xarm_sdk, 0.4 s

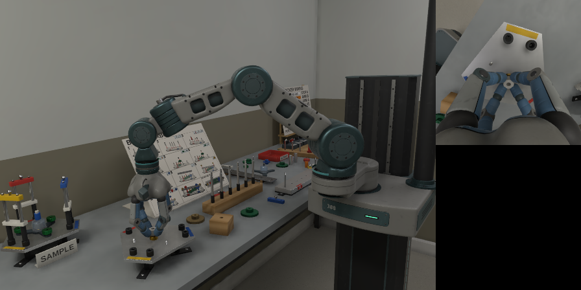R 560 -342 87, 0 0 -100, 1 -100 0, 16, tips 0 -17 157, 18 0 157, 0 18 157, -17 0 157. Base. Camera 1060 354 492, -73 -65 -22, -66 75 -4
arm.set_servo_cartesian([560.1, -342.2, 86.6, -179.9, 0.1, 0.9])
arm.set_gripper_position(86)
arm.move_thumb(0.0, -17.3, 156.9)
arm.move_index(18.0, 0.0, 156.9)
arm.move_middle(0.0, 18.0, 156.8)
arm.move_ring(-17.2, 0.0, 157.2)
base.move(0.0, 0.0, 0.0)

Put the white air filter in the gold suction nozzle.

arm.set_servo_cartesian([560.2, -342.3, 82.1, -180.0, 0.1, 0.9])
arm.set_gripper_position(10)
arm.move_thumb(0.0, -13.3, 154.9)
arm.move_index(10.5, 0.0, 153.4)
arm.move_middle(0.5, 10.5, 153.3)
arm.move_ring(-9.7, 0.0, 153.2)
